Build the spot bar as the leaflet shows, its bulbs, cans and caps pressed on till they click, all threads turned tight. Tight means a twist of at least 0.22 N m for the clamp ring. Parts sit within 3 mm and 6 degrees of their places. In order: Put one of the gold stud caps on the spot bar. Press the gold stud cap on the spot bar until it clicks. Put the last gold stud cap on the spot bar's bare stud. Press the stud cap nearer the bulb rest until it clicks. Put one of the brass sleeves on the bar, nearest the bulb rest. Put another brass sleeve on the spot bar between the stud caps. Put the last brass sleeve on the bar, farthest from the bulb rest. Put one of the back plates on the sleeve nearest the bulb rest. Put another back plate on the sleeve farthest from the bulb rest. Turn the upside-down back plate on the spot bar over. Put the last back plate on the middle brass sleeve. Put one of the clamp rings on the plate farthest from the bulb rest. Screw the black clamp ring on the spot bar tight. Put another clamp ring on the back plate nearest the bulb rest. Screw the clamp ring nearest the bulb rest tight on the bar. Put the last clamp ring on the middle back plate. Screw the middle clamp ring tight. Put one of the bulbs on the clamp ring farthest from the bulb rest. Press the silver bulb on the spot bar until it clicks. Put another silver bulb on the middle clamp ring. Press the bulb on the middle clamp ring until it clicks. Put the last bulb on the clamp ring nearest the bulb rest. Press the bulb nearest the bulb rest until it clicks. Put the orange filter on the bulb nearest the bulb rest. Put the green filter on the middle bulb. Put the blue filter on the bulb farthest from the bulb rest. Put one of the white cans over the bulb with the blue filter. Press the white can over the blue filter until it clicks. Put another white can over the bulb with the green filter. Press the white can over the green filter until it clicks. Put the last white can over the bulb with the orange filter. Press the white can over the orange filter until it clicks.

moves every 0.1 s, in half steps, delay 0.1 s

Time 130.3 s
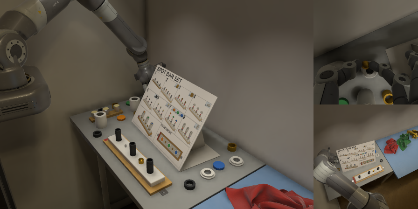C526 R494649572530595505519499402015t500480676i530595676m500518677r470595676e418511527

R456474500486402517500
R451472496482402516500
R446472485481400512500
R444474471481398507500
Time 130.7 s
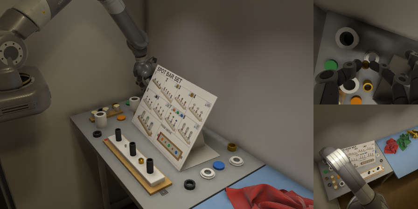C526 R483642572513599510581496441015t500480676i530595676m500518677r470595676e432502512

R444476456485398504500
R443480441488398501500
R445482424489398499500
R447482411493400498500
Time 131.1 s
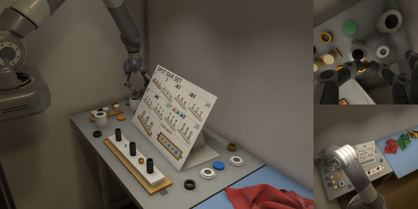C526 R470637563505600505598494517015t500480676i530595676m500518677r470595676e435494502

R453482401498406499500e512450419
R461484393500414500500
R472486389503426503500
R482490389504440505500
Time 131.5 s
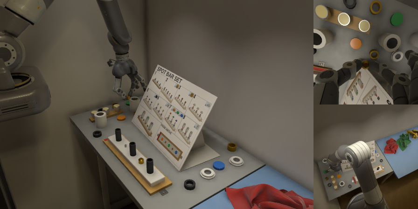C526 R459633541504600506561493579015t500480676i530595676m500518677r470595676e436482486

R494496387502454508500e515480415
R508502390503466510500e512486426
R521508392502480514500e518498432
R531514391499492517500e531510427
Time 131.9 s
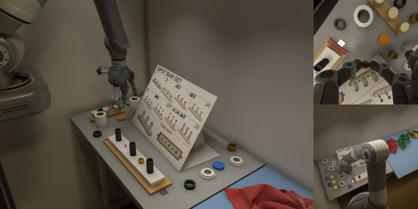C526 R457632517497599510527492596015t500480676i530595676m500518677r470595676e439477467

R535522390499500519500e544524414
R537528389499504519500
R528534396502506520500
R516540406502510520500
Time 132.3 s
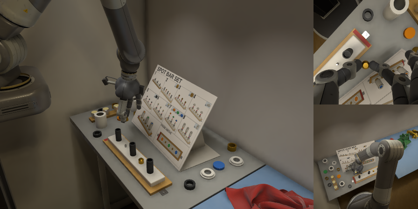C526 R464636493483598510525494597015t500480676i530595676m500518677r470595676e447482448

R507540423501510518500
R500534442503508516500
R495524462501506510500
R497516476500504506500
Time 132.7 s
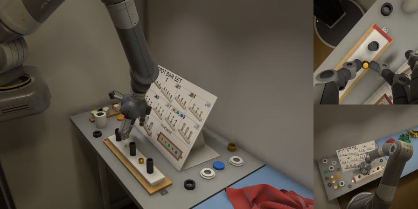C526 R465645475470594514532496595015t500480676i530595676m500518677r470595676e455492432

R499508488
hold
hold
hold
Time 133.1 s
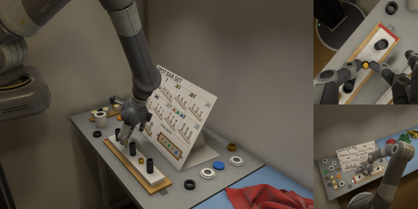C526 R465647472468593515534497594015t500480676i530595676m500518677r470595676e456494430

R498502501
R498506501
R500508500502500499500
R500510500
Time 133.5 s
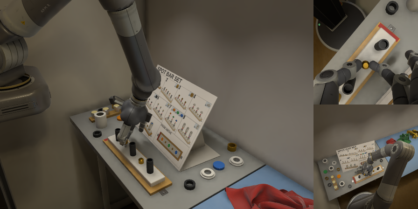C526 R464647472468593515534497594015t500480676i530595676m500518677r470595676e456494430

R500510500
R500508500
R500506500
R500504500
